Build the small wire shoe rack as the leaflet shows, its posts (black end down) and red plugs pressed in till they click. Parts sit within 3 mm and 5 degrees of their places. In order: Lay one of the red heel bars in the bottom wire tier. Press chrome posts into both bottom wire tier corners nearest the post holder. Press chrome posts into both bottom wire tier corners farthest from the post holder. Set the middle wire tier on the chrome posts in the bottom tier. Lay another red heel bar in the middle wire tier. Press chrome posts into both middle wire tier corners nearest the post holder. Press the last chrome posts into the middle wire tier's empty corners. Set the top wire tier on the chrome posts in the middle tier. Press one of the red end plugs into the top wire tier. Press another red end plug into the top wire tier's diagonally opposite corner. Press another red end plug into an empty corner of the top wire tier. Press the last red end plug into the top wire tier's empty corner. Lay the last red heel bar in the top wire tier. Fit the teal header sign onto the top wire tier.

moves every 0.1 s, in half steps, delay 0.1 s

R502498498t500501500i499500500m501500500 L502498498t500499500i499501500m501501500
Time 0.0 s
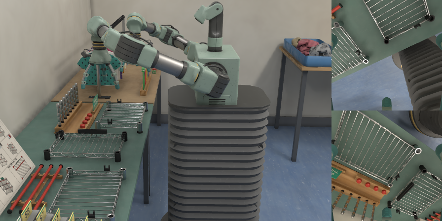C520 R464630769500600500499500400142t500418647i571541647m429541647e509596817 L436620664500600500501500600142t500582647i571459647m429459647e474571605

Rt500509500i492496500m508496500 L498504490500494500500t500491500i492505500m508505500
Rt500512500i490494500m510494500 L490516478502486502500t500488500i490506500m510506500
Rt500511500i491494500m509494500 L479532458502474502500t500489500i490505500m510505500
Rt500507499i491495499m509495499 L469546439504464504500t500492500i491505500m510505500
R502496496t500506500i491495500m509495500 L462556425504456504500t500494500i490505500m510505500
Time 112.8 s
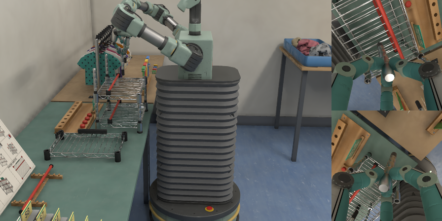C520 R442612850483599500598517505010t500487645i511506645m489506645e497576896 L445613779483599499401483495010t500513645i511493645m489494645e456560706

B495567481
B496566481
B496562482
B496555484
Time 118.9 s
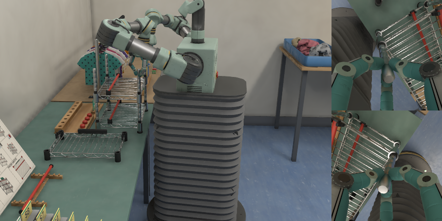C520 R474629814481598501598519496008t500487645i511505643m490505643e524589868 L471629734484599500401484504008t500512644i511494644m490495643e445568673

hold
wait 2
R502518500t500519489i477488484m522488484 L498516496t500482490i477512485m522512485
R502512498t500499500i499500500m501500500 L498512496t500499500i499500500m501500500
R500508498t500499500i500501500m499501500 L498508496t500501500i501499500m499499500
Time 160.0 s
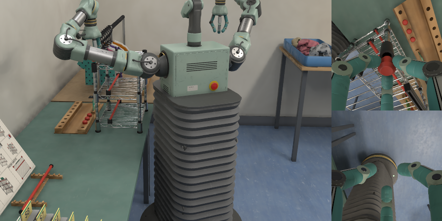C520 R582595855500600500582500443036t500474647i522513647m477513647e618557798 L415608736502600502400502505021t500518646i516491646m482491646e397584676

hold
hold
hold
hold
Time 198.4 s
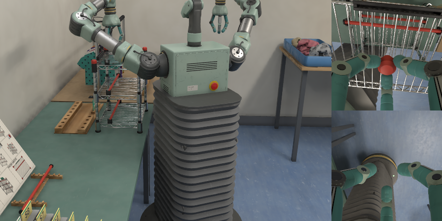C520 R582595855500600500582500443036t500474647i522513647m477513647e618557798 L440599773506600495450507586021t500519646i516491645m484491645e408565717

L554498494
L526498495501506498500
hold
hold
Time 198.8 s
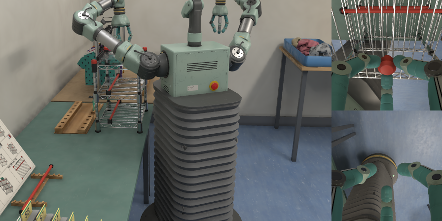C520 R582595855500600500582500443036t500474647i522513647m477513647e618557798 L447599772506600495455507589021t500519646i516491645m484491645e409564719

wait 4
L499500497
L497500497
hold
hold
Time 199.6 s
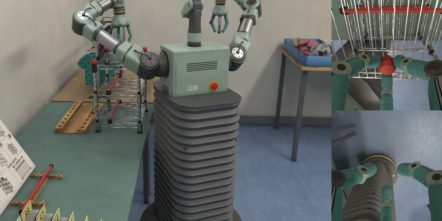C520 R582595855500600500582500443036t500474647i522513647m477513647e618557798 L447599772506600495455507589021t500519646i516491645m484491645e408565719

hold
hold
B500499503
B501497513
Lt500486493m515510491 B502494528
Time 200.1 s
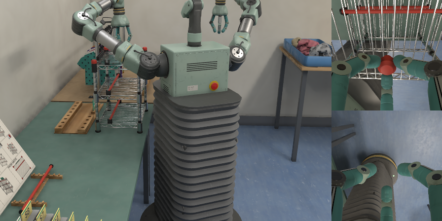C520 R582595855500600500582500443036t500474647i522513647m477513647e618557798 L446599772506600495455507589021t500519646i516491645m484491645e408565719

B503491543
B503488556
B504486566
B505485573
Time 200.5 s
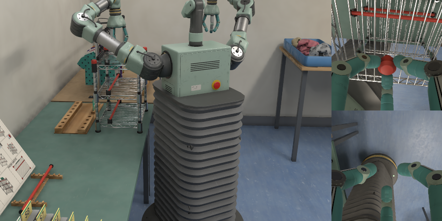C520 R567595861500600500588500453036t500474647i522513647m477513647e610557808 L442599764506600495445507583021t500519646i516491645m484492645e410565707

B505485577
L501498498 B505485577
B505485574
B504486567
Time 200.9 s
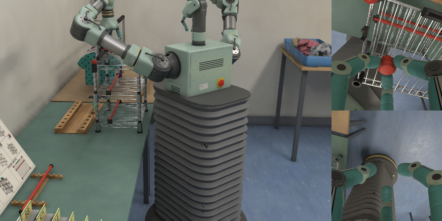C520 R534595868500600500597500475036t500474647i522513647m477513647e585557829 L435599744507600497427507568021t500519646i516491645m484492645e419565678

B503488558
B503490546
B502493532
B501497516
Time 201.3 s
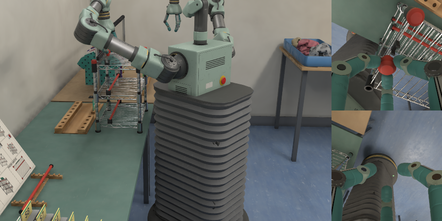C520 R513595869500600500599500489036t500474647i522513647m477513647e572557835 L434599731508600498418507557021t500519646i516491645m484492645e425565666

B501499509
B502498516
Li484510492m516509492 B503495531
B504493546
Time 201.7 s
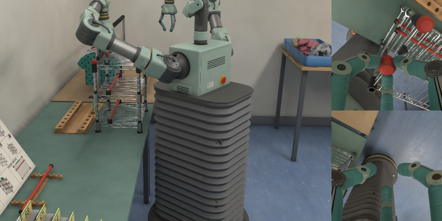C520 R507595868500600500600500494036t500474647i522513647m477513647e567557838 L433599727508600499415507553021t500519646i516491645m484492645e428565662

B506492558
B507491568
B508490574
B508489577
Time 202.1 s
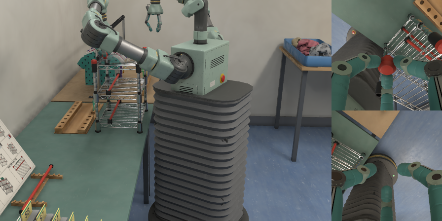C520 R479595863500600500599500512036t500474647i522513647m477513647e541557844 L433599711508600500407507537021t500519646i516491645m484491645e441565643

B508489577
B507490574
B507491566
B506492556
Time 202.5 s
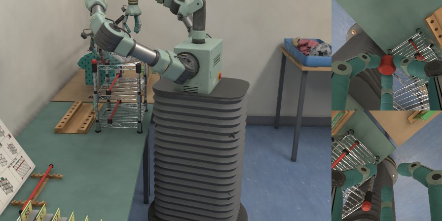C520 R449595850500600500595500533036t500474647i522513647m477513647e514557844 L436599691508600502402507516021t500519646i516491645m484491645e458565627

B504494543
B503496529
B501498513
hold
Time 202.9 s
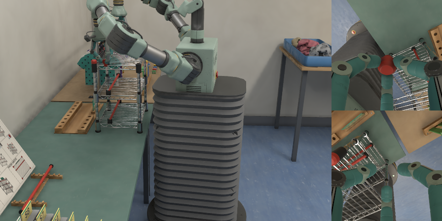C520 R434595840500600500590500543036t500474647i522513647m477513647e502557843 L439599681507600503400507505021t500519646i516491645m484491645e466565622

hold
hold
hold
hold
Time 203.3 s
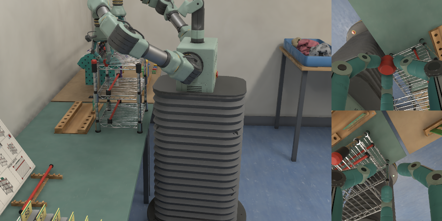C520 R435595840500600500590500543036t500474647i522513647m477513647e502557843 L439599681507600502400507505021t500519646i516491645m484491645e466565622

L514498518
L529498541
L548496574
L561496597
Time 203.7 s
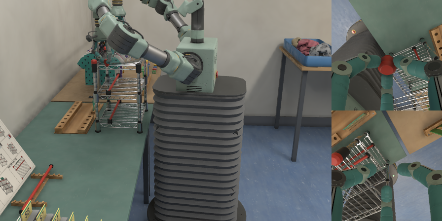C520 R434595840500600500590500543036t500474647i522513647m477513647e502557843 L441599684507600502400507505021t500519646i516491645m484491645e465565623

L571496612i484510490m517509490
L574498617
L576498619
L576498619
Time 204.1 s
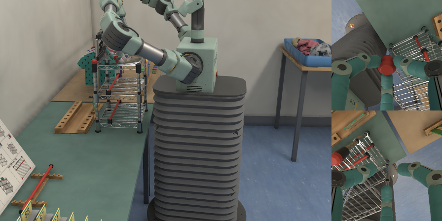C520 R434595840500600500590500543036t500474647i522513647m477513647e502557843 L452599703507600502400507505021t500519646i516491645m484491645e457563638

L576496621
L576498619502498498500
L574498617
L571498608
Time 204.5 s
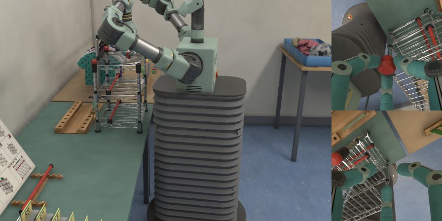C520 R434595840500600500590500543036t500474647i522513647m477513647e502557843 L464599723507600502400507505021t500519646i516491645m484491645e451561658

L560498589
L545498567
L527496539
L514498516
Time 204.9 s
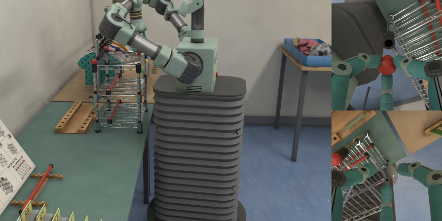C520 R434595841500600500590500543036t500474647i522513647m477513647e502557843 L472599737508600502400508504021t500519646i516491645m484491645e450560671

hold
hold
hold
hold
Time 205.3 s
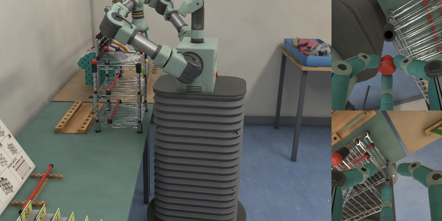C520 R434595840500600500590500543036t500474647i522513647m477513647e502557843 L474599739508600503400508504021t500519646i516491645m484491645e450560673

hold
hold
L501498494
hold
hold
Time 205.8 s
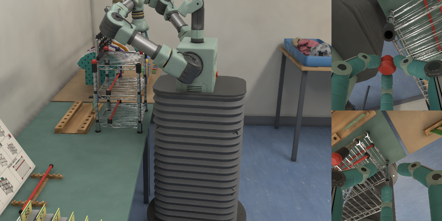C520 R434595841500600500590500543036t500474647i522513647m477513647e502557843 L474599739508600503400508504021t500519646i516491645m484491645e450560673

hold
hold
L496512488
L491528477
L486540468
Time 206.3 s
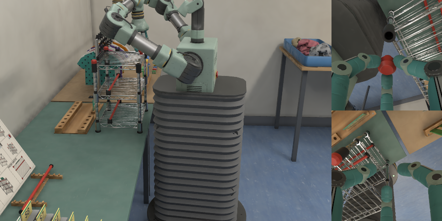C520 R435595841500600500590500543036t500474647i522513647m477513647e502557843 L474600738508600503400508504021t500519646i516491645m484491645e450561672

L483544466500502500500
L489538475m516509491
L494530485
L499522494
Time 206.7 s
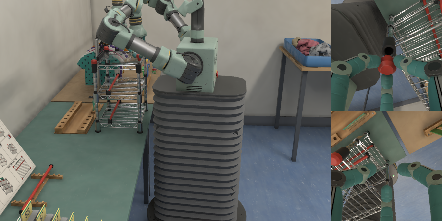C520 R434595840500600500590500543036t500474647i522513647m477513647e502557843 L471606734508600503400508505021t500519646i516491645m484491645e448565668

L502518498
L502512498
hold
hold
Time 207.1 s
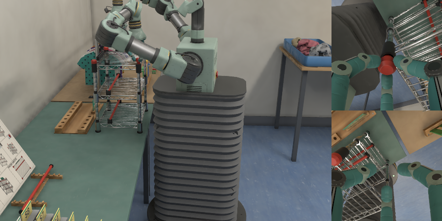C520 R435595841500600500590500543036t500474647i522513647m477513647e502557843 L471610734508600502400508505021t500519646i516491645m484491645e446568667

hold
hold
L504504497t500477486i473515480m527515481
L504512497t500466476i462522464m538522465
L504522497t500466475i461522463m539522463
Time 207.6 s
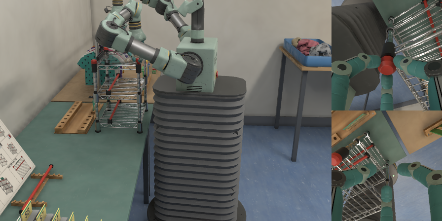C520 R434595841500600500590500543036t500474647i522513647m477513647e502557843 L471610734508600503400508505020t500519645i515491645m484491645e446568667

L504528497
L504524497t500467476
L503520496t500468477m539523463
L503522496
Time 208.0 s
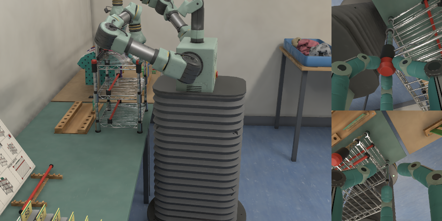C520 R434595840500600500590500543036t500474647i522513647m477513647e502557843 L471613734508600503400508505019t500517644i515490644m484491645e445570667

L501524496
hold
hold
L503522496
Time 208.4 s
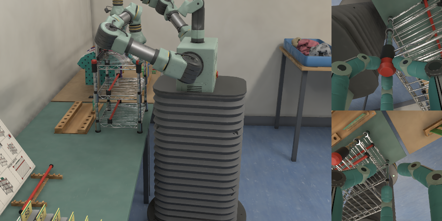C520 R435595841500600500590500543036t500474647i522513647m477513647e502557843 L471613734507600503400507505019t500517644i514491643m484491644e445570667

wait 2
L503516496t500475485i469519476m532518475
L503510496t500491496i488507494m513507494
L503508496t500501500i500500501m500500501
L501506496t500502500i501499500m499499500
Li501499500m499499500
hold
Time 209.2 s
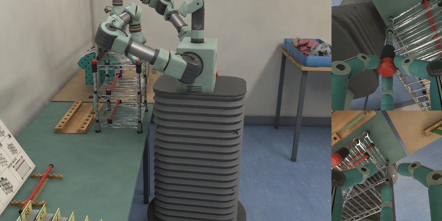C520 R434595841500600500590500543036t500474647i522513647m477513647e502557843 L471614733508600503400508505024t500521644i516490644m481490645e445570667

L504500497
hold
hold
hold
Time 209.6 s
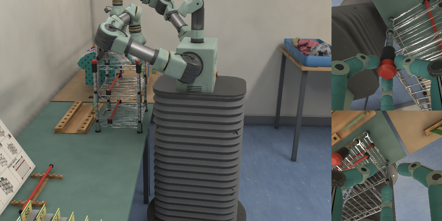C520 R434595840500600500590500543036t500474647i522513647m477513647e502557843 L471614733508600502400508505025t500521644i516489644m481490645e445570667

L502478498
L502456498t500505502i504499502m499498501
L502424498t500495499i493505497m510505496
L501408492500500502500t500488496i484510492m518510491
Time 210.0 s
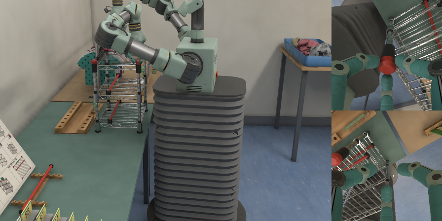C520 R434595840500600500590500543036t500474647i522513647m477513647e502557843 L471611733508600502400508505028t500523645i518489645m481489645e446569667

L485430466501500506500t500485493i481511489m520511489
L467470436501498508500t500506504i509495505m491495505
L468500438t500512506
L478508456
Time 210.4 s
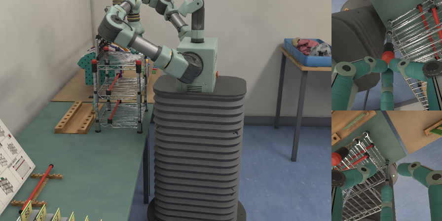C520 R435595841500600500590500543036t500474647i522513647m477513647e502557843 L467601727505600503400505504018t500519646i514492645m486492645e451562659

Lm494496502
hold
L504498501
hold
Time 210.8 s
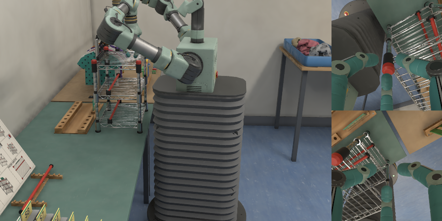C520 R434595840500600500590500543036t500474647i522513647m477513647e502557843 L465602725505600503400504504029t500523647i519489647m480489647e451562657

hold
hold
L491510477500500502500
L478524458
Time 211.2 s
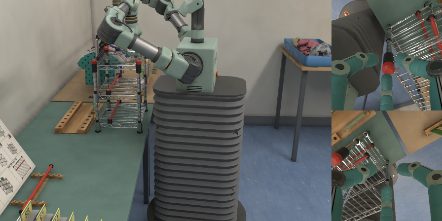C520 R434595840500600500590500543036t500474647i522513647m477513647e502557843 L465602724504600503400504504030t500523647i519489647m480488647e451562657

L462544428501500504500
L450558408501500506500
L442568393499500508500
L439572389499500508500
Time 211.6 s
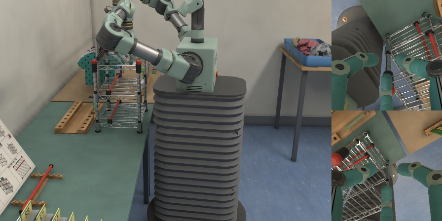C520 R434595840500600500590500543036t500474647i522513647m477513647e502557843 L458611712501600503400501504030t500523647i519489647m480488647e452569642

L437572389499500508500
L437572389499500508500
L437572387499500510500
L437572387499500510500
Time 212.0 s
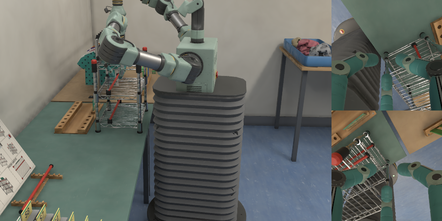C520 R434595840500600500590500543036t500474647i522513647m477513647e502557843 L447623694497600503400497504030t500523647i519489647m480488647e457578624

L437572387499500510500
L437572387499500508500
L437572387499500508500
L437572389499500508500
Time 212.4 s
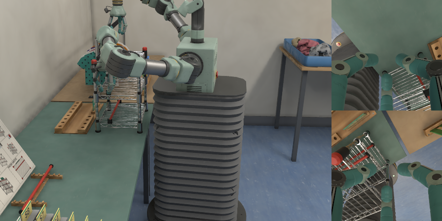C520 R434595840500600500590500543036t500474647i522513647m477513647e502557843 L436635675493600503400492504030t500523647i519489647m480488647e466588609

L437572389497500510500
L437572389497500510500
L437572387497500510500
L437572387499500508500
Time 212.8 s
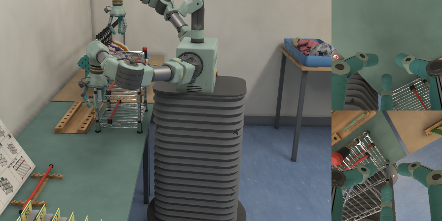C520 R434595840500600500590500543036t500474647i522513647m477513647e502557843 L427646660488599502401488504030t500523647i519489647m480488647e473594602

L437572389499500508500
L437572389499500508500
L437572389499498510500
L437570389499498510500
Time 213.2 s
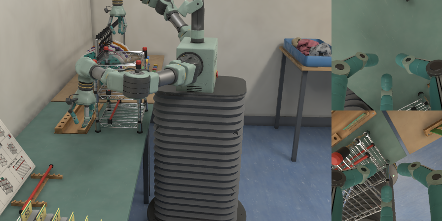C520 R434595840500600500590500543036t500474647i522513647m477513647e502557843 L416658642484599502401484505030t500523647i519489647m480488647e479601596

L437570389499498510500
L439570389499500510500
L437572389499500510500
L437572391499500510500e481524511
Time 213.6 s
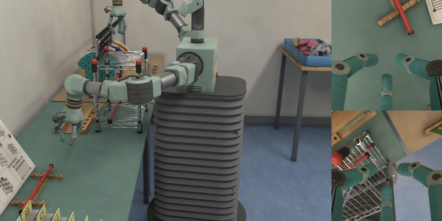C520 R434595840500600500590500543036t500474647i522513647m477513647e502557843 L405670623480598502402479504030t500523647i519489647m480488647e482606594

L437570391497500510500e470522518
L437570391497500510500
L440568393
L442564399499500508500
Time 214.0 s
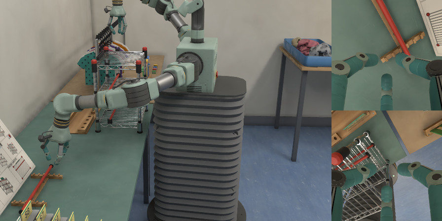C520 R434595840500600500590500543036t500474647i522513647m477513647e502557843 L393684603475597502403474504030t500523647i519489647m480488647e477611598

L453554417499500508500
L463540436
L479522464
hold
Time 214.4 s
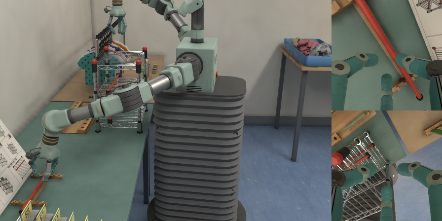C520 R434595840500600500590500543036t500474647i522513647m477513647e502557843 L386692591472596502404472504030t500523647i519489647m480488647e470617604

hold
L502496502
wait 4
L501494506
hold
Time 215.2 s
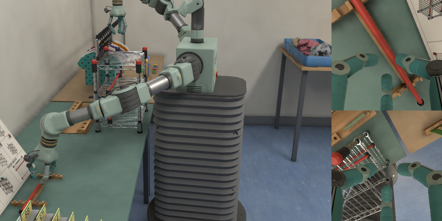C520 R434595840500600500590500543036t500474647i522513647m477513647e502557843 L385692590471596501404471504030t500523647i519489647m480488647e469618604

hold
hold
L498512502
L494528503500500502500
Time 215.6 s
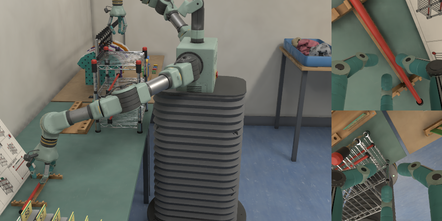C520 R434595840500600500590500543036t500474647i522513647m477513647e502557843 L385692591471596501404471504030t500523647i519489647m480488647e469618605

L490538503
L490538503
L492532503
L494528503
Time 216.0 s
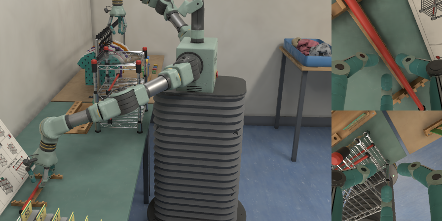C520 R434595840500600500590500543036t500474647i522513647m477513647e502557843 L383698591471596502405471504030t500523647i519489647m480488647e466622608

L496516503
hold
hold
Lt500495500i496502500m504502500
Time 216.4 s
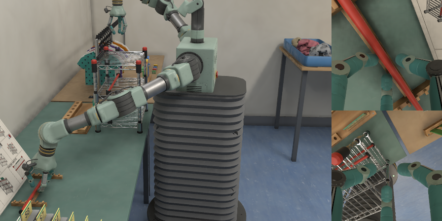C520 R434595840500600500590500543036t500474647i522513647m477513647e502557843 L382702591471596502405470504030t500523647i519489647m480488647e464624610

L504496501t500489500i491505500m510506500
L504498501t500496498i495503498m505503498
Lt500492497i490506495m510506495
Lt500489494i487508492m512508492
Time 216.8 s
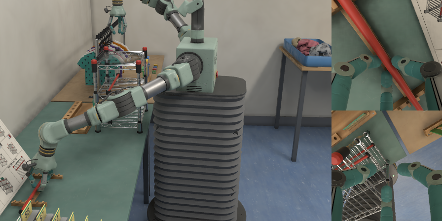C520 R434595840500600500590500543036t500474647i522513647m477513647e502557843 L382702591471596502405470504017t500517646i513492646m486492646e464624610

Li489507495m510507495
Li492507496m508506496
Lt500490496
hold
